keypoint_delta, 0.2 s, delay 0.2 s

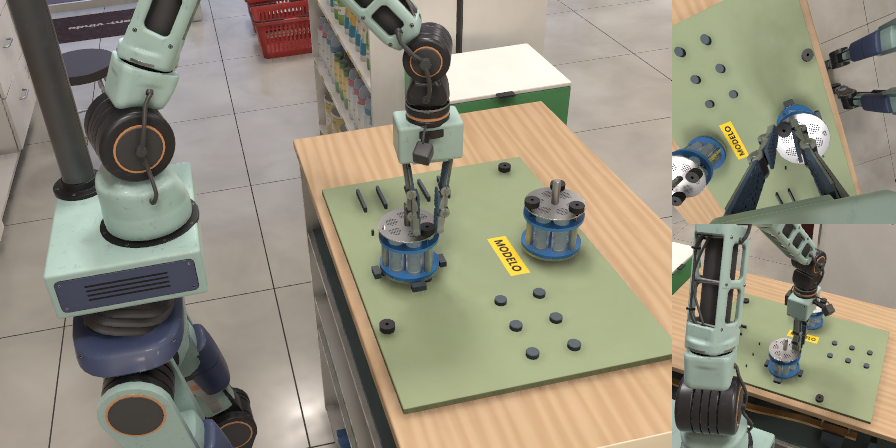R 98 700 1024, 0 100 0, -100 0 -9, 24. Base. Camera 832, -4 56 83, 100 7 0

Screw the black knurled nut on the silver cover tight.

R499500501506500529497500469 B500500500
